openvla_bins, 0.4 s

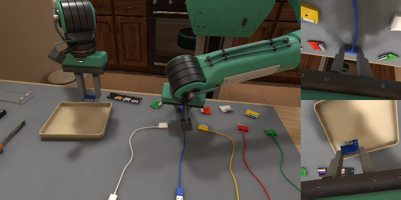R -174 -20 577, 0 85 53, -99 -9 13, 34. L 101 20 617, 13 33 93, -98 -11 18, 25. Camera 382, 0 -83 -56

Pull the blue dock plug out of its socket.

108 161 138 132 128 127 0 128 130 130 128 128 128 1
